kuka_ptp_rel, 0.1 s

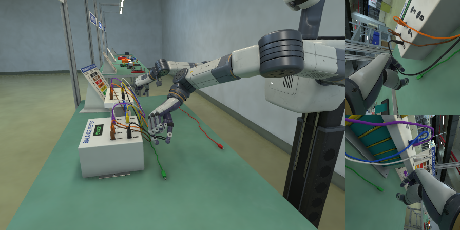R joints 61 59 -57 83 30 -68 20, 660 -530 118, 3 -55 -84, 99 -9 10, 11, tips 15 28 125, 15 65 126, 6 43 74, -10 41 66, -22 39 59. L joints 101 14 -114 82 57 -83 70, 660 121 111, 0 48 -87, -100 -8 -5, 11, tips 15 -29 125, 15 -65 125, 6 -44 74, -10 -40 66, -21 -39 60. Torso joints 690. Camera 780 760 421, -22 -92 -33, -97 24 0

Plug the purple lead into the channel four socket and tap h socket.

R: PTP_REL {A1 -0.83, A2 -0.89, A3 -1.95, A4 -0.69, A5 -3.64, A6 0.84, A7 -0.87}
R: GRIP(10.5)
L: PTP_REL {A1 -1.92, A2 -0.80, A3 -0.67, A4 -1.18, A5 -2.29, A6 -1.29, A7 -2.05}
L: GRIP(10.8)
